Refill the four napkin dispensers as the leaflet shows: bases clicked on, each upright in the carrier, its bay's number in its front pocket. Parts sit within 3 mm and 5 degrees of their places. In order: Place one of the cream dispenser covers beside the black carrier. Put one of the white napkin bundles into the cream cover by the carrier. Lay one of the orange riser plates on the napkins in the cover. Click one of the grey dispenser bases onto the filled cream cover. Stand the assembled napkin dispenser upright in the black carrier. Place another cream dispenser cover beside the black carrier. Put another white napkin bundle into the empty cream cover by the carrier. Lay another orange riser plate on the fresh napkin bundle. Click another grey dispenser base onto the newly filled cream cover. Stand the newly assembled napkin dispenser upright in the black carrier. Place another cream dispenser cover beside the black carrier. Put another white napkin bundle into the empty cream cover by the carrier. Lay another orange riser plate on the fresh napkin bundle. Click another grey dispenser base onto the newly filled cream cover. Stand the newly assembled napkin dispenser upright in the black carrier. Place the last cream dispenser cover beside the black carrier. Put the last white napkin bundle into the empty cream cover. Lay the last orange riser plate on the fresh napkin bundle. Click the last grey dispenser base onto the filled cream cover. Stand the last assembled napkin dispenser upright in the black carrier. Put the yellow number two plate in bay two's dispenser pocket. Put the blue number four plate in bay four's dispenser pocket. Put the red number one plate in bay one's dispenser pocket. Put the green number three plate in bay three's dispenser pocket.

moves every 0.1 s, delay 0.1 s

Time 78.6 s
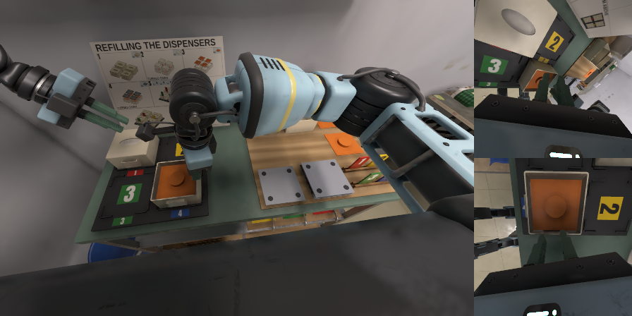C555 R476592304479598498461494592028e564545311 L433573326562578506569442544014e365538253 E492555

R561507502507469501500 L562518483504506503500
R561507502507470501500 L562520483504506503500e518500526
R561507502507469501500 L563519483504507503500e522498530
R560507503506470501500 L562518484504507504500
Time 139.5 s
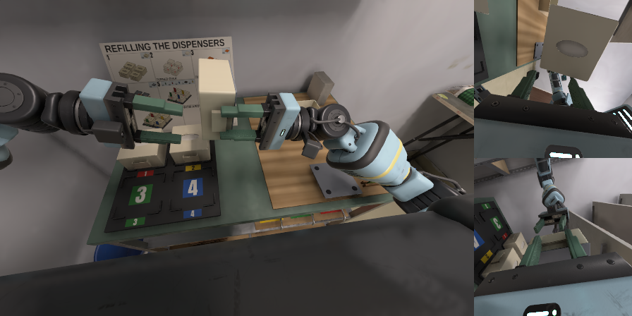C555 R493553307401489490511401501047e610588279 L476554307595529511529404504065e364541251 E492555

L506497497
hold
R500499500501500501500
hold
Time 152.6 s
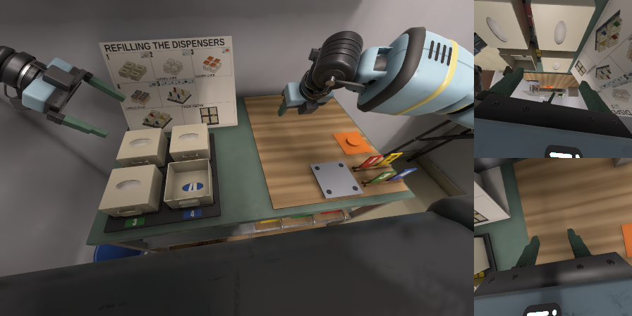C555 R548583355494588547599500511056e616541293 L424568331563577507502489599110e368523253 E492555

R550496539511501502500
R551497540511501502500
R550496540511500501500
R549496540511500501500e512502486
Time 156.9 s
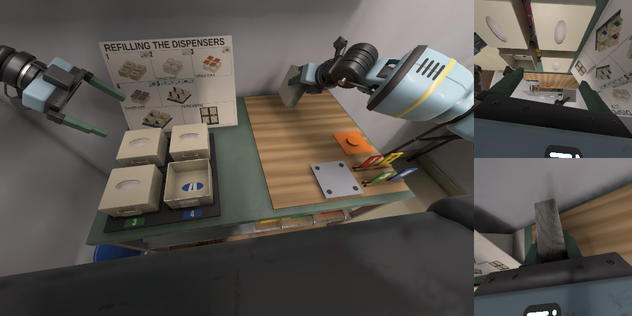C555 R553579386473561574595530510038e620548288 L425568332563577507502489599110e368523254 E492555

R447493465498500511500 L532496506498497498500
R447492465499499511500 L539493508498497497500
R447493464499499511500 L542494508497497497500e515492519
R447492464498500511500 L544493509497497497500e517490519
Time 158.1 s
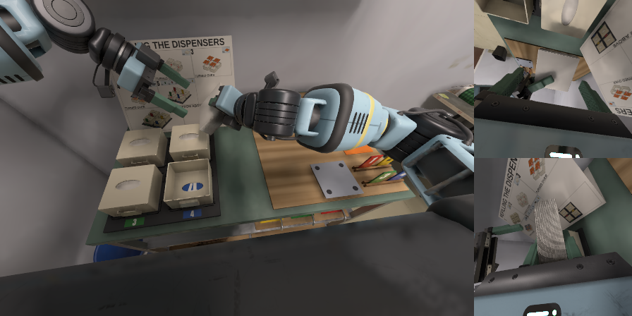C555 R488570343448547572572569507038e591560304 L471562339569572507489501599110e386518274 E492555

hold
hold
hold
hold
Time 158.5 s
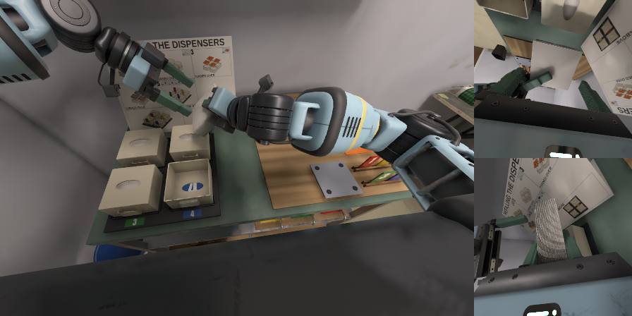C555 R485569342446545571570571508038e589561304 L472561340570571507489501599110e387518274 E492555

hold
hold
L507509501499499500500
L514518502499498500500
L517521502
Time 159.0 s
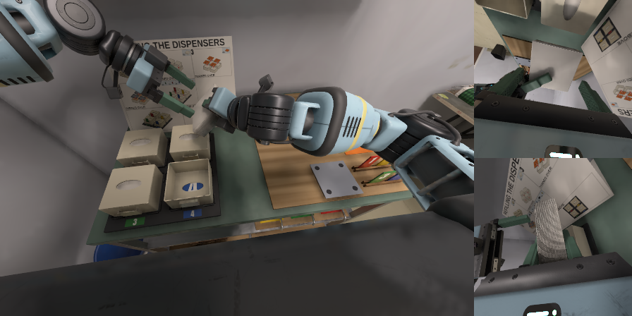C555 R485569342446545571570571508038e589561304 L474564340570571507488501599110e387518275 E492555

L516517502
L512513502
L507507501
hold
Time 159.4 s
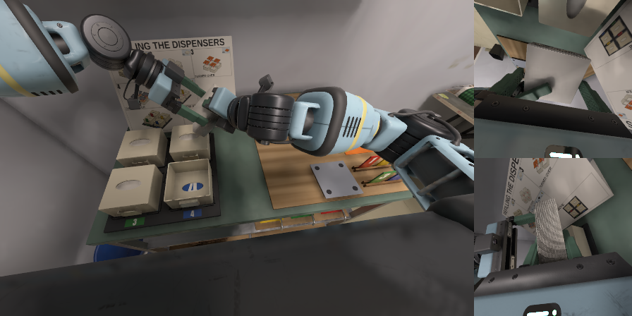C555 R485569342446545571570571508038e589561304 L480570341570571508487502599110e391521278 E492555

L500501500
hold
L500501500500500501468
hold
hold
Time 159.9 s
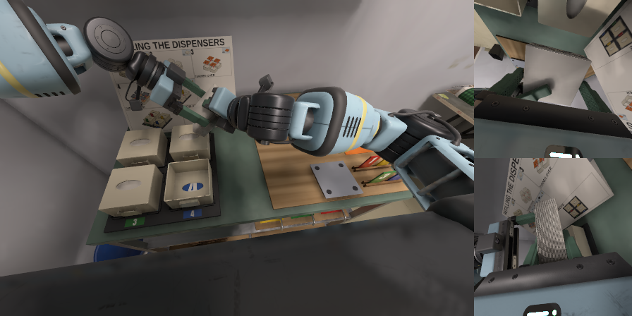C555 R485569342446545571570571508038e589561304 L480571341569572508487501599104e391521279 E492555

hold
hold
hold
hold
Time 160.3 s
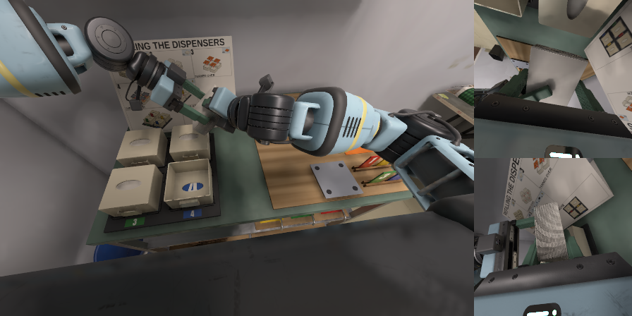C555 R485569342446545571570571508040e589561304 L481571340569572507488502599089e391521279 E492555

hold
R500500499500500500521
hold
hold
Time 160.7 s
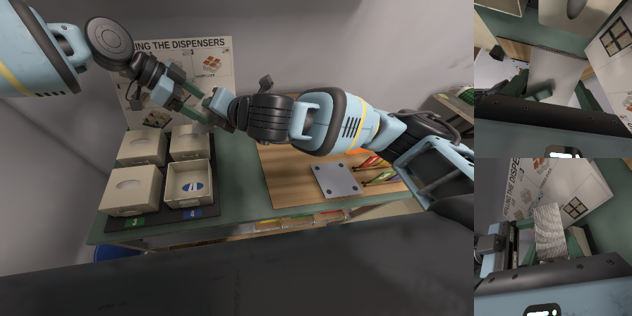C555 R485569342446545572570571508049e589562304 L481571340569572508488501599088e392521279 E492555

hold
R501499499
R507495492
R514489482
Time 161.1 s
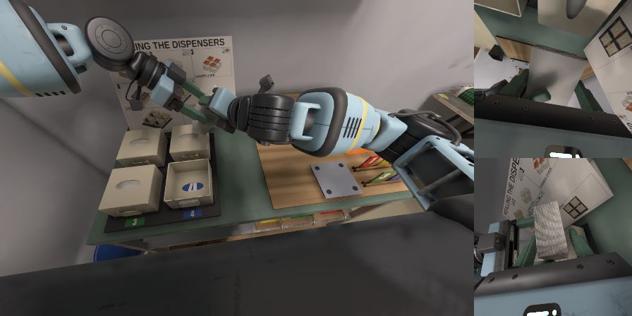C555 R485569341446545571570571508062e589562304 L481571341569572508487501599087e392521279 E492555

R524483472499501499500
R532481469498502499496e522486495 L500500499500501500500
R539490481495506499500e527487492 L499501495501505502500
R546503498491510498500e530491487 L497503489504511505500
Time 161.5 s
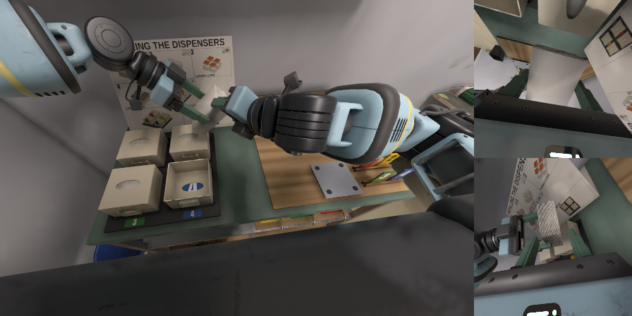C555 R496562330448547572570571505058e596558302 L480571340569572507489501599087e392521279 E492555

R555515509486515497500e535494482 L495506481507520509500
R565522513484519496500e539495477 L493509473509527512500
R568525512483520495500e539495474 L492511469511531515500e505491499
R569525510482520495500e537495472 L491511468512533516500e506488498
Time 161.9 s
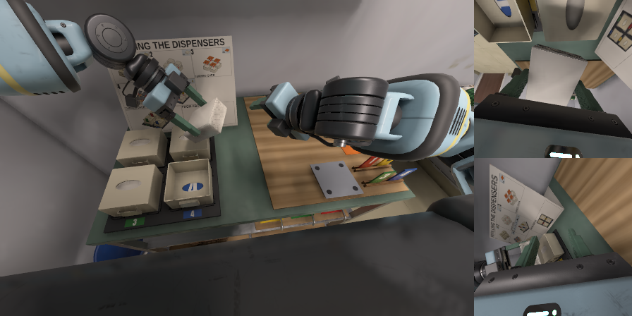C555 R521569333467563571571566474058e611555294 L478574331558581495521490597087e392520279 E492555

R568524511482520496500e533494472 L490510468512534516500e505488499
R567525512483520496500e528494474 L489511469511534515500e503490500
R567524513483520496500e524494475 L489510470511534516500e505488499
R566523512483520496500e519495479 L489510471511533516500e506487500
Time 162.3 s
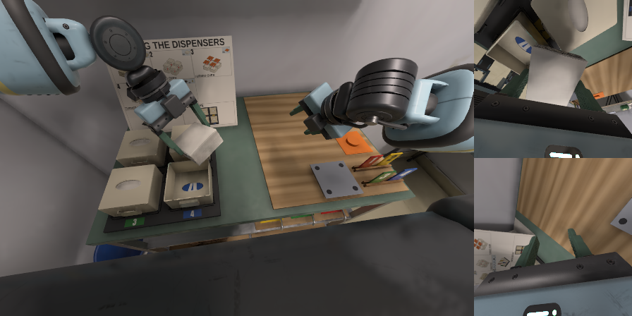C555 R551579337490581558561551439058e626553282 L473578318534593488568485571087e393516278 E492555

R566522512483520495500e514495483 L489509472511533515500e506486498
R565523511483520495500 L489509474511532515500
R565523511483520496500 L491508478509527513500
R564522511483519496500 L494507483507520509500
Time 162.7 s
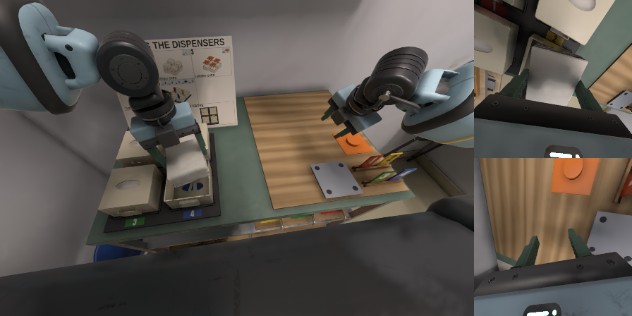C555 R579589341509593535541529413058e632551274 L468582306507600495596494529087e395510277 E492555

R563520511484519496500 L496509490504512506500
R557519509485518496500 L498510495502506503500
R544515507488514496500 L500508498
R528510505492509497500
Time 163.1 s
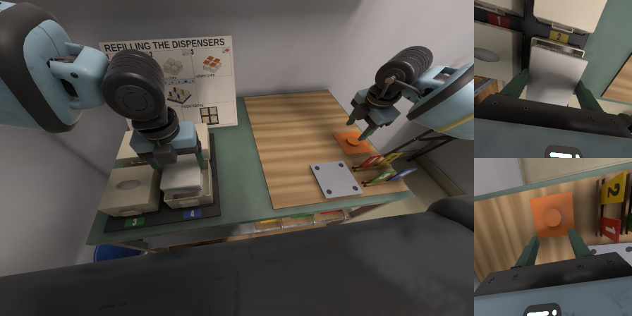C555 R605598344519598508516505401058e632552273 L466586302499600500599501513087e397509278 E492555

R513504502
R504501500
R501500500
hold
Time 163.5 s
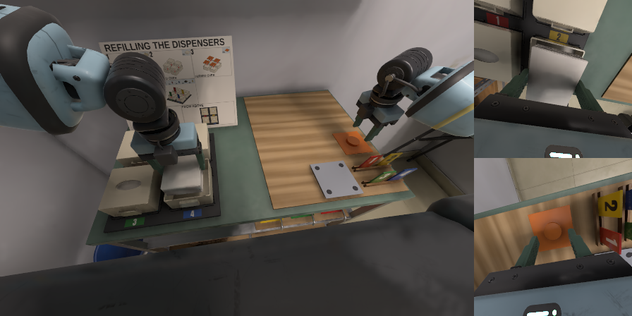C555 R610600345521598502511500401058e632552275 L467587302500600500599500513087e397509278 E492555

hold
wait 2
R499511501 L499508500499499500500
R499522503 L499517501
R500526503 L499524501499499500500e503509506
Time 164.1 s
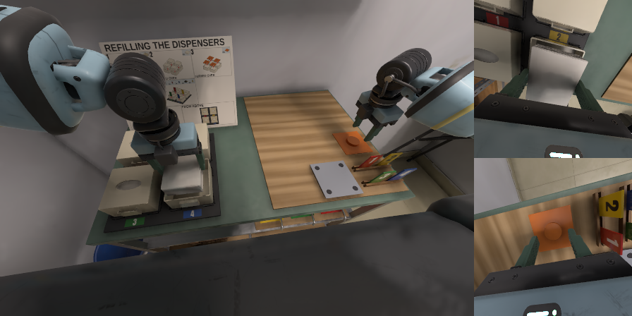C555 R610601345521598502511500401058e631553275 L466588302500600499599501513087e397510278 E492555

R500521502e499503500 L500525501
R500515500 L500522499
R500509500500500500472 L500516500
L500510500
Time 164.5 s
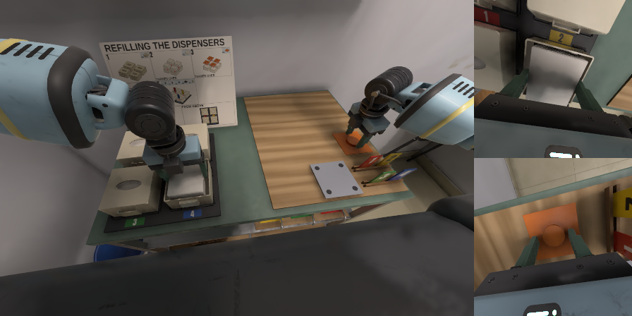C555 R610611346521598502511500401058e631555275 L466598303499600498599501514087e398514281 E492555

R499500500 L500506500500499500510
R497490499500499501500 L500503500500499500504
R493480498499496501500 L500499500500500500490
R481478494498487501500 L499490500
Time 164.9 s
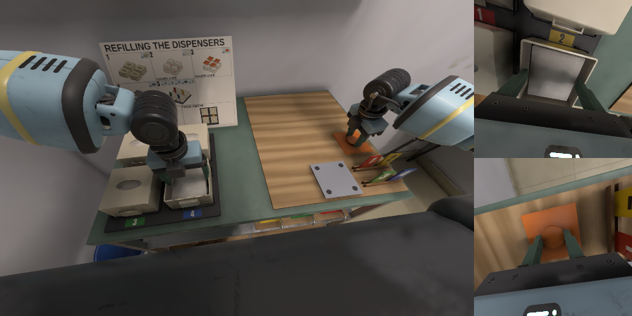C555 R610610346521598502511500401042e631555275 L466601303500600498599501515091e398516282 E492555

R465480489497478502500 L499478500
R450486484495469503500 L496463502500499498500
R440489481494463504500 L491454506500498495489e483482480
R436491480494460504500 L479457513499494490500
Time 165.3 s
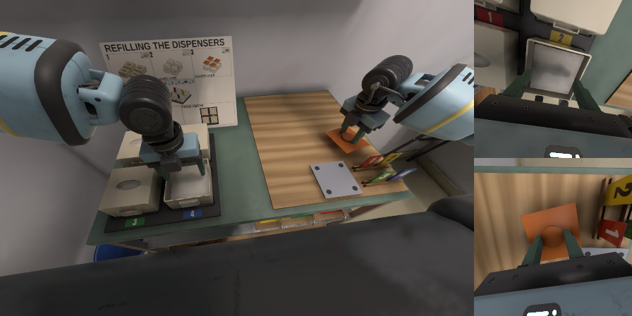C555 R596602342517598504541496409041e630554277 L465592303501600499599500515081e396512279 E492555

R435492479493459504500e483501520 L468465520499491486500
R434492479494459504500e479501522 L459476526498489481500
R435491479495459505500e475502524 L454484530498488479500
R436491480496460505500e472503524 L452487531499488478500
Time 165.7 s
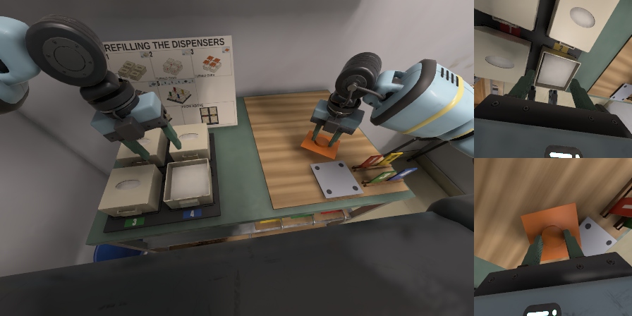C555 R568598334509600503586493449041e622554285 L454576311521598498594480527070e380513266 E492555

R436492479497459505500e468504525 L453488531499488478500
R435491480499459505500e464502525 L455486530499488479500
R436492480499460505500e462501524 L458489527499489481500
R436491480500460505500e460490524 L468490521500491486500
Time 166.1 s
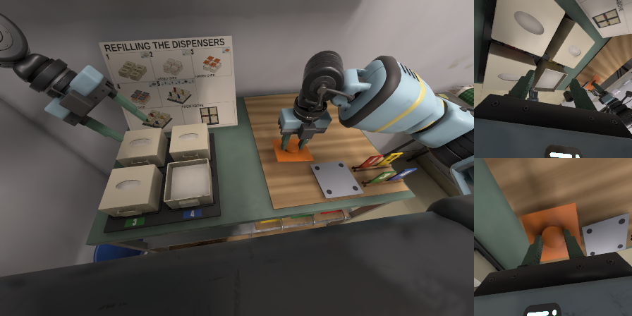C555 R540595325501600502600499508041e609556296 L434571325551586502577453544070e369524256 E492555

R436492479501459505500e457489522 L479494514500494491500
R436491479502459506500e453494519 L490497507500497495500
R436491479502459506500e449497516
R435492479503459506500
